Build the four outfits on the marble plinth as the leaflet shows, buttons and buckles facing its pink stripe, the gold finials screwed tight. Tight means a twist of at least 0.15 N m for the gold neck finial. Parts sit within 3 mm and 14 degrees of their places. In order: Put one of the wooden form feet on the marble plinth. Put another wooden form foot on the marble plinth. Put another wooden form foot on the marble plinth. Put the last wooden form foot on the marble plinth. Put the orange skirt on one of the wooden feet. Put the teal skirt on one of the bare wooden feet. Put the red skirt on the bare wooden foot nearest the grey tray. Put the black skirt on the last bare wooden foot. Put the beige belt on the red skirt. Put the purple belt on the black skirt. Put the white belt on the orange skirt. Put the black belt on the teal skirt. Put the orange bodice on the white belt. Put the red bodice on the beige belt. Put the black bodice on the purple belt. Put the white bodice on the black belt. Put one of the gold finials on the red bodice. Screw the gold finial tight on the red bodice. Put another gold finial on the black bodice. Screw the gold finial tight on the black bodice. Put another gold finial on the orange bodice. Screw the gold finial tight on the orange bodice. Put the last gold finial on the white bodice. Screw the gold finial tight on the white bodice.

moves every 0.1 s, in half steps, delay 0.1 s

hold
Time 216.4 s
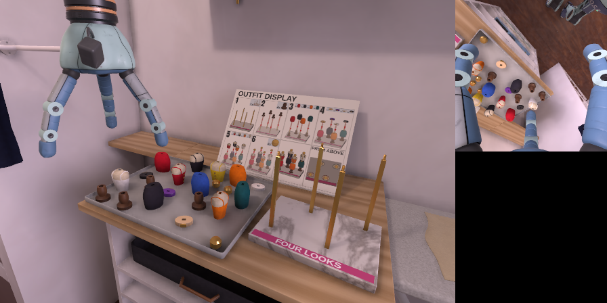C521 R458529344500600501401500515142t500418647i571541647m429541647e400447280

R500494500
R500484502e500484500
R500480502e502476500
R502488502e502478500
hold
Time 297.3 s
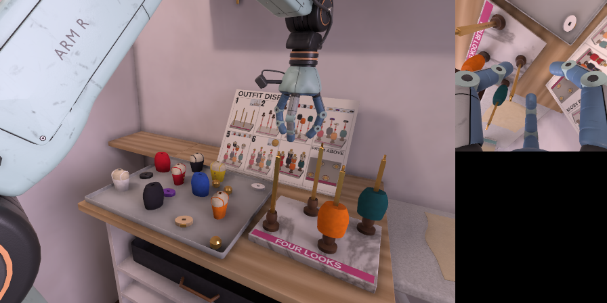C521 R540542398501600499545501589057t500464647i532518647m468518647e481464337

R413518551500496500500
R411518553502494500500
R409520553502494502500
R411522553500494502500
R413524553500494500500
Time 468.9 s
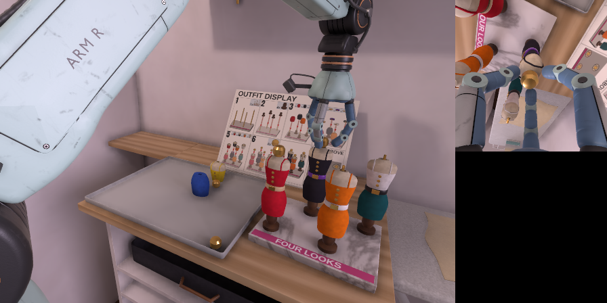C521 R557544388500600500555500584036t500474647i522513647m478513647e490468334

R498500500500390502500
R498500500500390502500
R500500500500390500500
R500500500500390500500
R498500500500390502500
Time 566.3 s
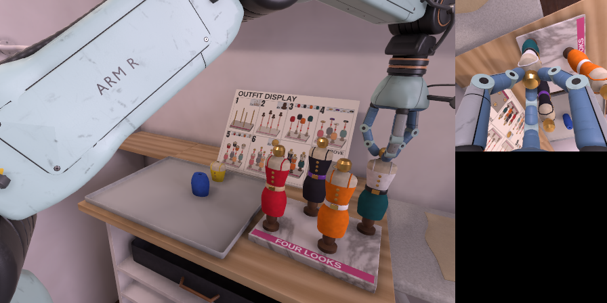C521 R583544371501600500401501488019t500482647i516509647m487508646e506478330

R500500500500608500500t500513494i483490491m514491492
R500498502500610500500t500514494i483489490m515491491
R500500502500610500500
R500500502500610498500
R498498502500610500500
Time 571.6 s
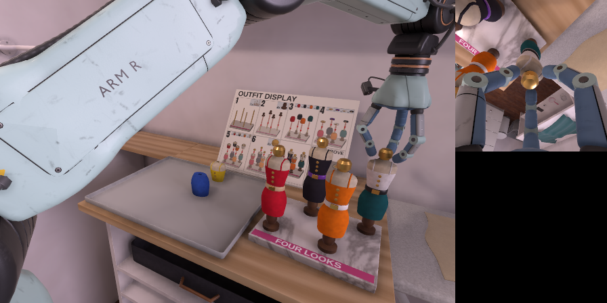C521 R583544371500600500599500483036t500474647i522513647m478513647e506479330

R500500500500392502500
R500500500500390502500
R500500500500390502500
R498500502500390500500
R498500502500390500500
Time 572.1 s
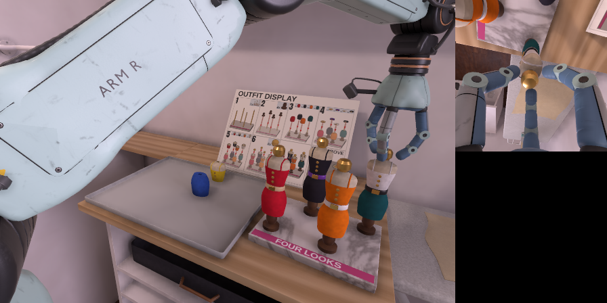C521 R583544371500600500564500577036t500474647i522513647m478513647e506479330

R498500500500392502500
R500500500500390502500
R500500500500390500500
R498500500500390500500
R498500500500390502500
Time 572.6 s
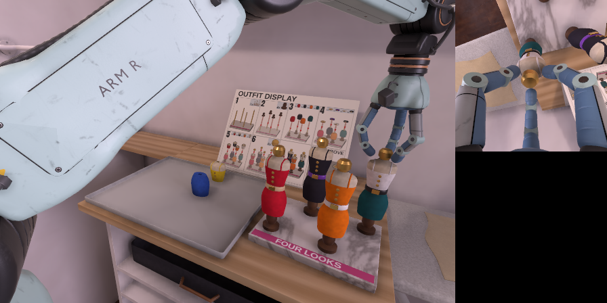C521 R583544372501600500466500594036t500474647i522513647m478513647e506478330

R498500498500390502500t500502499i498499499m502499499
R500500498500390500500t500506498i493496497m507496497
R500500498500390500500t500502499i498499499m502499499
R500500500500388500500t500505499i494496498m506496498
R500500500500406500500t500498501i502501502m497501502
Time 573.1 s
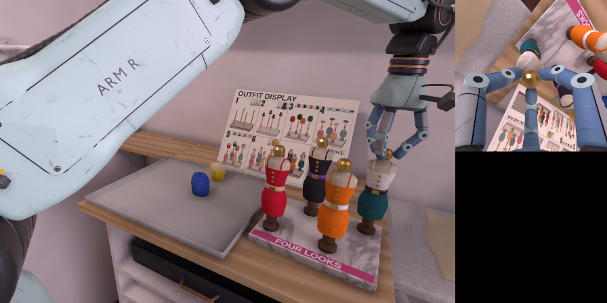C521 R583544371500600500402500519027t500478645i518511645m482511645e506478330

R500500500500450500500t500501500i499499500m501499500
Rt500497501i503502502m497502502
hold
R500500500500500500500t500503501i498499501m503499501
Ri496498500m504498500
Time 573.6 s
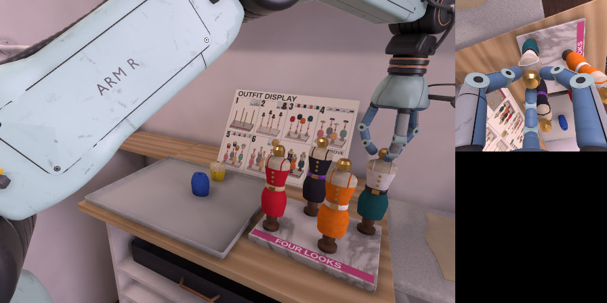C521 R583544371501600500403501476030t500477646i520511646m481511646e506478330

Rt500505500i495497500m505497500
Rt500505500i495497500m505497500
Rt500501500i500500499m504497500
Rt500504498i495497497m505497497
Rt500509496i488493494m510494494
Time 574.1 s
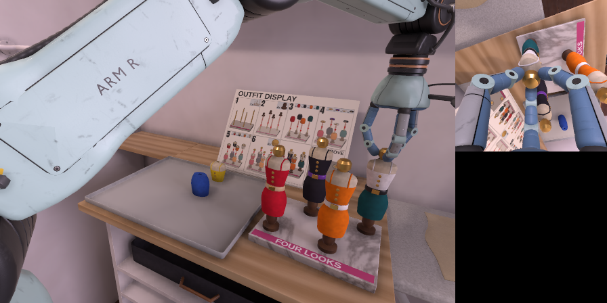C521 R583544371501600500403501476022t500480647i517510647m485509648e506478330

Rt500510495i487492493m511494493
hold
Ri488493494
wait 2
R500498500500546500500
R500498500500592500500
R500498500500608498500t500510496i487492494m511493494
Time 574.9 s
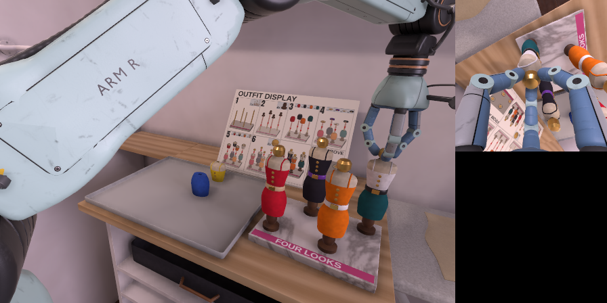C521 R583544371500600500400500499020t500482646i516509646m486508646e506478330

R500498500500610498500t500511495i486491493m513492493
R500498502500610500500t500513495i484491492m514491492
R500498502500612500500t500514494i484491491m515491491
R500500500500610500500
R500500502500608498500
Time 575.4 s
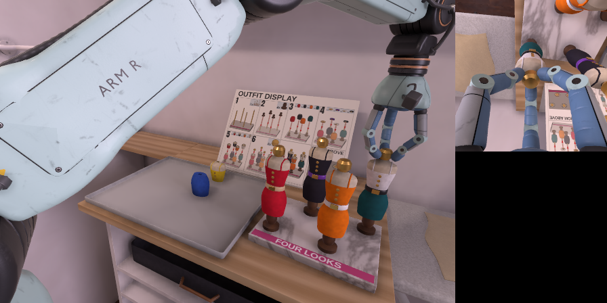C521 R583544371500600500449501586019t500481647i516509646m486508646e506479330

R500498502500610498500
R500498502500612500500
R500498502500610500500
R500498502500610498500
R500498502500608498500
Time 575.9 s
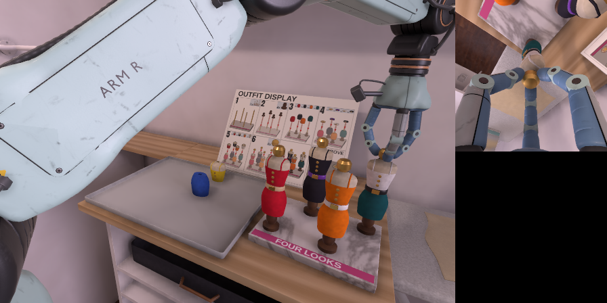C521 R584544371500600499548501587019t500481647i516509646m486507646e506479330

R500498502502608498500
R500498502502610498500
R500498502500612498500
R500498502500610500500t500514493i486490492m516493491
R500498502500610500500
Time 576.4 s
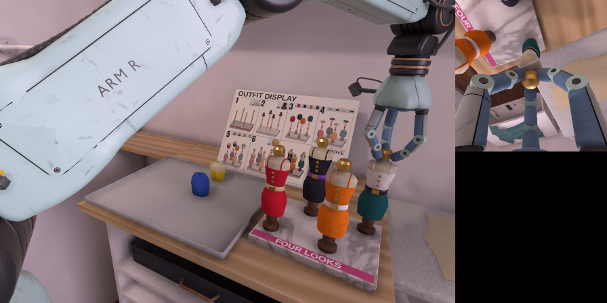C521 R583544371500600499600500503019t500481647i515509646m485507646e506479330

R500498502500610498500
R500498502500610498500
R502498502500610498500
R502498502500610498500
R500498502500610498500
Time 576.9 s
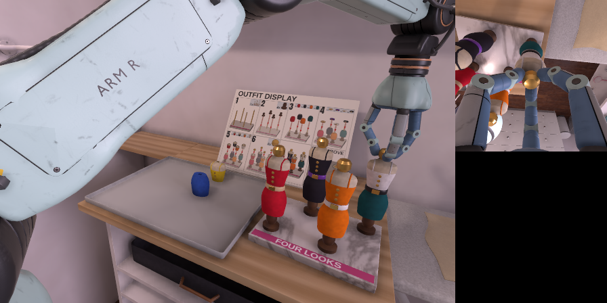C521 R583544371500600500553500415019t500482646i515509646m486508646e506478330

R502498502500610498500
R502498502500610498500
R500498500500610498500
R500498500500610498500
R502498500500602500500
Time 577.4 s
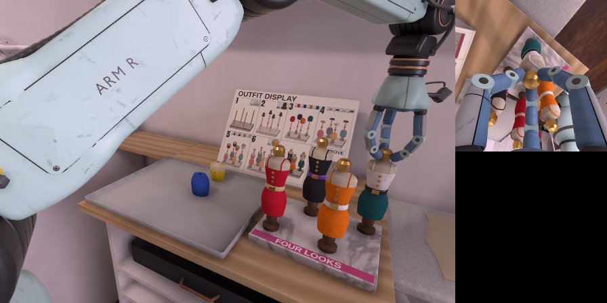C521 R583544371501600500453500411019t500482646i516509646m486509646e506478330

R500498500500564500500
hold
Rt500511495i487490493m513492493
Rt500509496i490492495m510493495
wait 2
Ri489492494
hold
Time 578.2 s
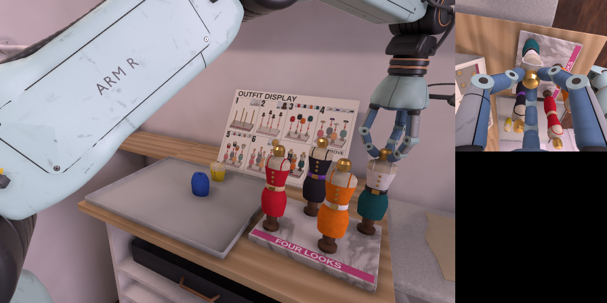C521 R583544371500600500424500435021t500481647i516510647m485509647e506478330

hold
Rt500505498i494496497m505497497
Rt500501500i499500500m501500500
Rt500498500i502501500m498501500
Rt500496500i504502500m497502500
Rt500496500m496502500
Rt500497500
Rm497502500
R500500500
R500500500500476500500t500498500i502502500m497502500
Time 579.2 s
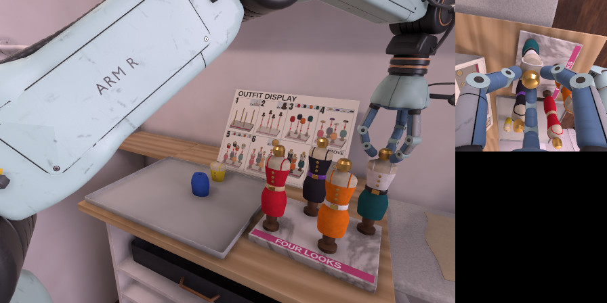C521 R583544371500600500424500435030t500476647i520511647m481511647e506478330

R502498498500434500500
R502498498500404500500i502501500m498501500
R502500498500396502500
R500500500500394502500
R502500500500394500500
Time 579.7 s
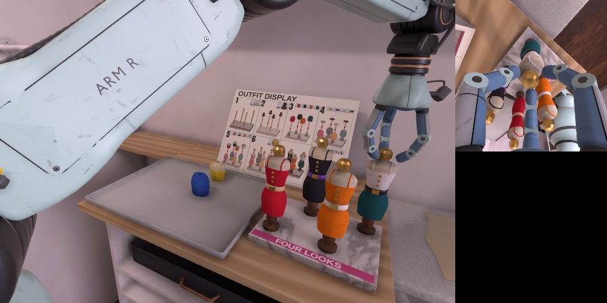C521 R583544371500600500476500403035t500474647i522513647m478513647e506478330

R502500500500392500500
R500500500500394502500
R500502502500394502500
R502502502500394502500
R502500500500394500500
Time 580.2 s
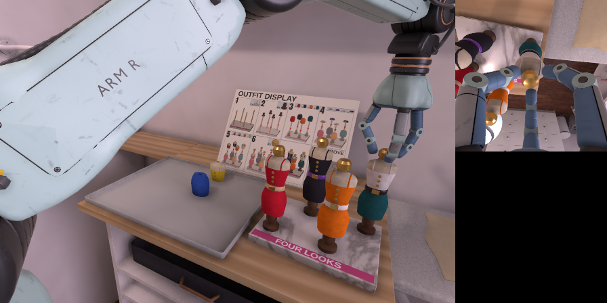C521 R583544371500600500569499428036t500474647i522513647m478513647e506478330

R500500500500394500500
R500500500500396502500
R500500502500394502500
R500500502500392502500
R500500502500394500500
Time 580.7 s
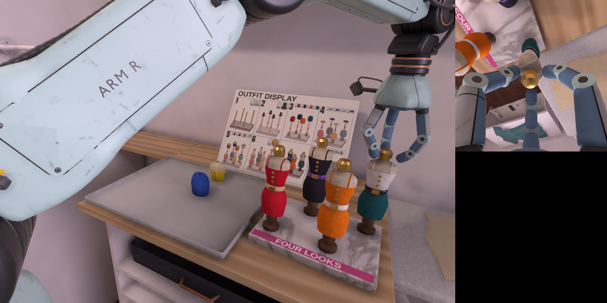C521 R584544371500600500598500520036t500474647i522513647m478513647e506479330

R500500500500394500500
R498500500500394502500
R498500500500394502500
R500500500500396502500
R500500500500394500500
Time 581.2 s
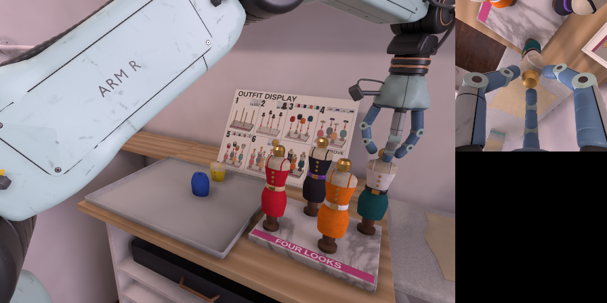C521 R583544371500600500536500593036t500474647i522513647m478513647e506479330

R498500500500394500500
R498500500500394500500
R498500500500396502500
R500500500500394502500t500503499i496498499m503498499
R500500500500392500500t500507498i492496497m507495497
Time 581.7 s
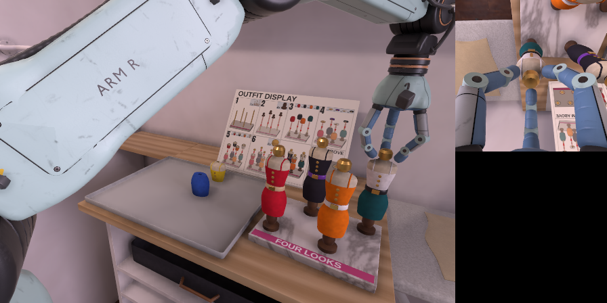C521 R583544371500600500441500580036t500474647i522513647m478513647e506478330

R498500498500394500500t500502499i497498499m502498499
R498500498500396500500t500499501i501501501m499501501
R500500500500418500500t500497501
R500498500500460500500
R500498500500490500500
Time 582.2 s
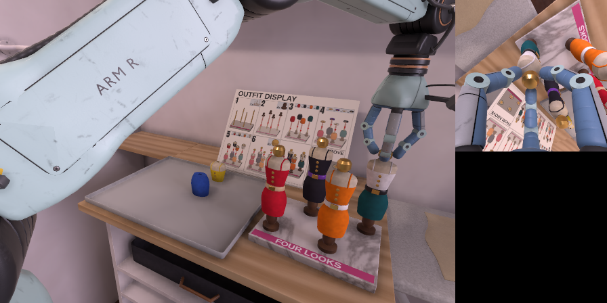C521 R583544371501600500400501499030t500477647i519511646m480512646e506478330

R500500500i501500500
Rt500505500i495497500m504497500
Ri495497500
Rt500505500m504497500
Rt500505500i495497500m505497500
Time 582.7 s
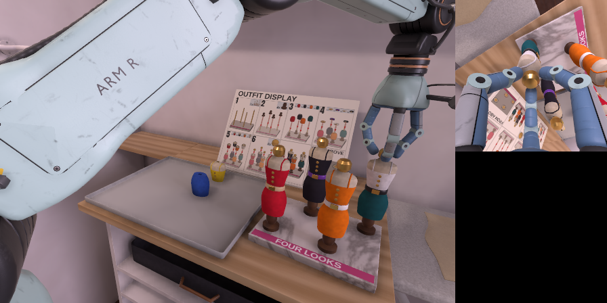C521 R583544371501600500400501495025t500480647i517510647m482510647e506478330

Rt500499500i499499500m505498500
R500500500t500504498i494496497m505498498
Rt500513494i484491491m514492492
Rt500517492i479488487m519489488
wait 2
R500498500500540500500i481488488
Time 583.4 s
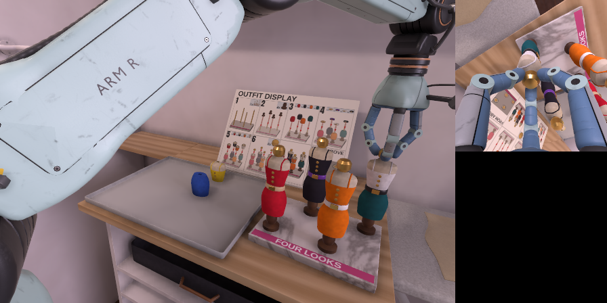C521 R583544371501600500400501495019t500482646i515509647m485508646e506478330

R500498500500582500500
R500500500500596500500t500516492i480487487m519489488
R500500500500596498500t500518491i477486485m521487486
R500498502500598498500t500520490i475485483m523486484
R500498502500598500500t500521489i474484482m524485483
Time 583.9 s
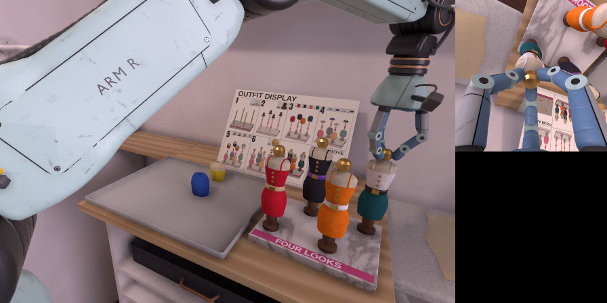C521 R583544371501600500424501565019t500482646i515509647m486508646e506478330

R502498500500598500500
R502498500500598500500
R500498500500596500500
R500498500500598498500
R500498502500596498500
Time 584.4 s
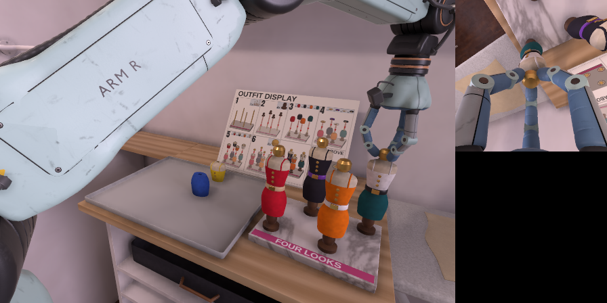C521 R583544371500600500506500600018t500482646i515508647m486508646e506479330

R500498502500596500500
R502498500500598500500t500519490i475487484m521486486
R502498500500596498500t500521489i473485482m523485484
R500498500500596498500
R502498502500594498500
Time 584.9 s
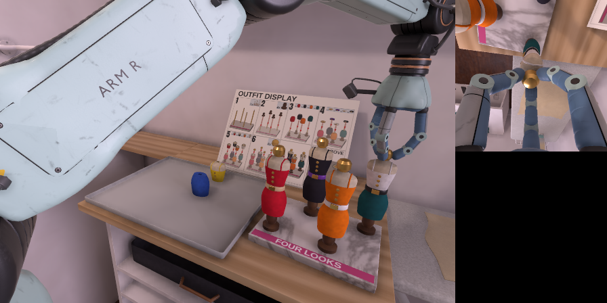C521 R583544371500600499582500557018t500482646i515508647m486508646e506479330

R502498502500570500500
R502498502500546500500t500519490i476487484m520486486
R502500502500536498500t500521488i473486482m523485483
R502498502500536498500
R500498502500534498500
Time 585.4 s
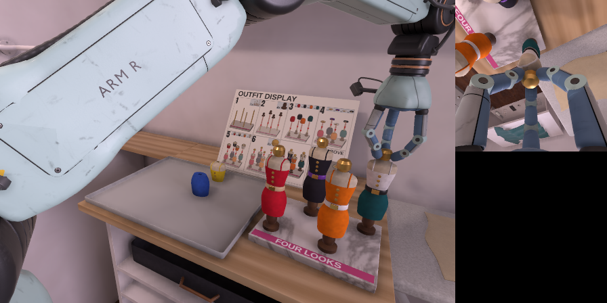C521 R583544371500600500600500505018t500482646i515508646m486508646e506479330

R502498502500532500500m522484483
R502498502500524500500
R502498502500516500500
R502498502500512498500
R502498502500512498500
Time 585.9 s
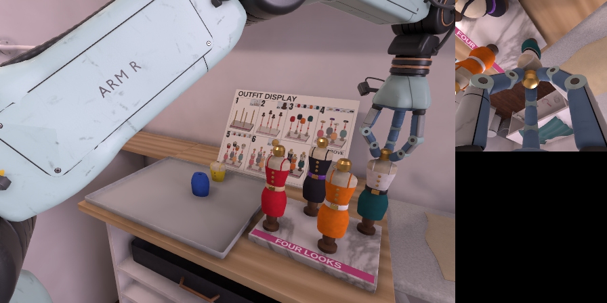C521 R583544371500600500598500482018t500482646i515508646m486508646e507479330

R502498502500512500500
R502498502500512500500
R502498502500512498500
R502498502500510498500
R502498502500510500500
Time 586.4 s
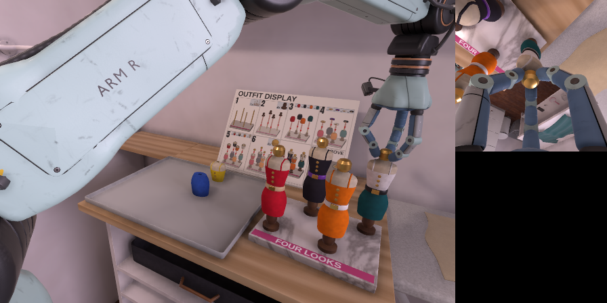C521 R583544371501600500596499471018t500481646i515507646m486508646e506479330

R502498502500512500500
R502498502500512500500
R502498502500514500500
R502498502500522500500i473487482m521483483
R502498502500530498500
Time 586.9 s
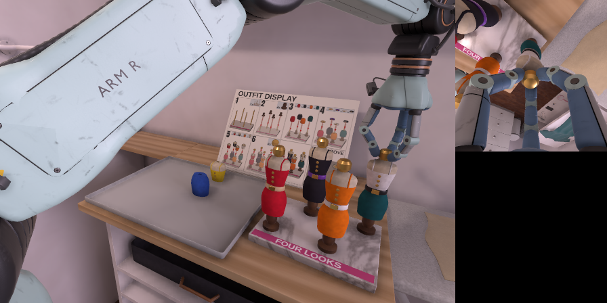C521 R583544371500600500591500459018t500481646i515507646m486508646e506479330

R502498502500534498500
R502498502500532500500
R502498502500524500500
R502498502500516498500
R502498502500512498500
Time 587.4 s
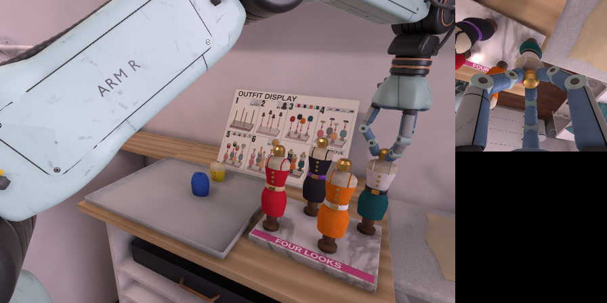C521 R583544371500600500578500437018t500482646i515508646m486508646e506479330

R500500500500500500500
hold
hold
hold
Rt501521489i473487482m521482484
Rt501520489i474488483m521484484
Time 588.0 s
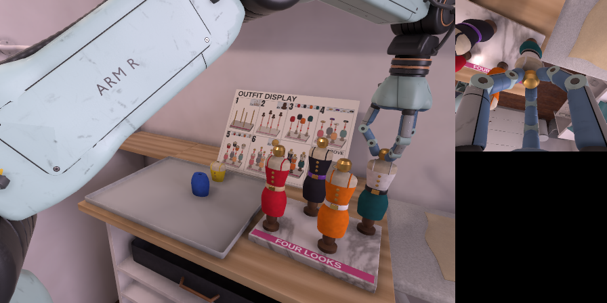C521 R583544371500600500577500436018t500482646i515508646m486508646e506478330

Rt500510496i487494494m510491494
Rt500499500i500499500m500501500
Rt500498500i502501500m498501500
Rt500496500i503502500m497502500
Rt500492500i507505500m492504500
Rt500492500i507505500m492504500
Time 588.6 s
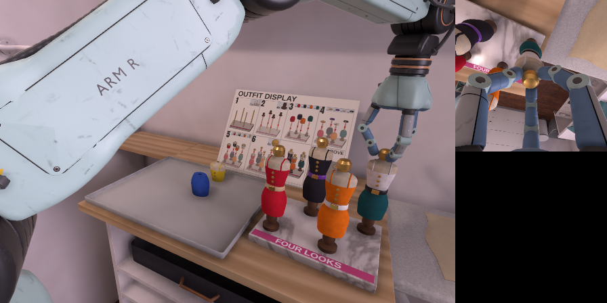C521 R583544371500600500577500436025t500478646i518509647m483510646e506478330

Rt500497500i505504500m494503500
Ri502502500
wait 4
R500502502
hold
hold
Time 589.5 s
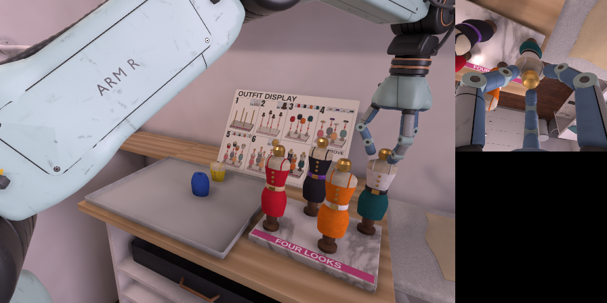C521 R583544371500600500577500436038t500473646i524514647m476513646e506478330

hold
R496476496t500492500i506503500m494504500
R488452491t500489500i509505500m491505500
R467434480m492505500
R448428469
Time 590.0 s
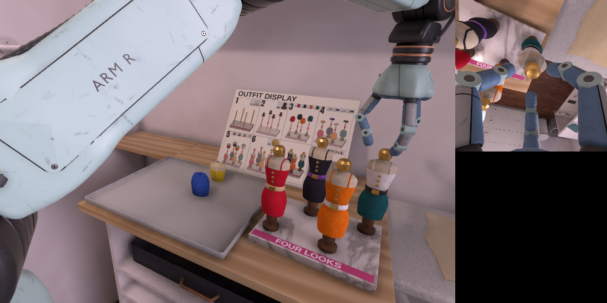C521 R581537369501600500577500436053t500465647i530517647m470517646e505476329

R434432460
R432450458
R444468465
R463482476
R483492489
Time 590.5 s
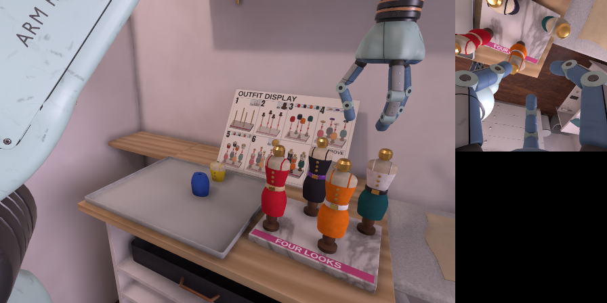C521 R565524360501600500577499436059t500462646i533519647m467519646e488460321

hold
R500500500
hold
hold
hold
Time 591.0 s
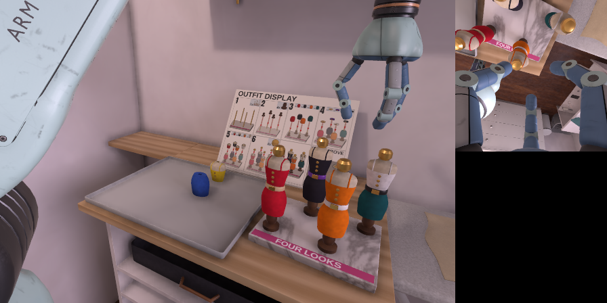C521 R564523359501600500577500436060t500462646i533519647m467519646e486458320

hold
hold
hold
hold
hold
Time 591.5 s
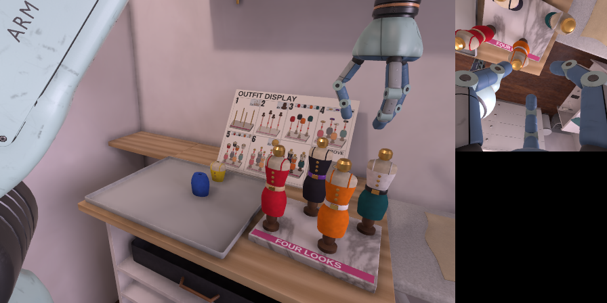C521 R564523359500600500577500436060t500462646i533519647m467519646e486458320

done
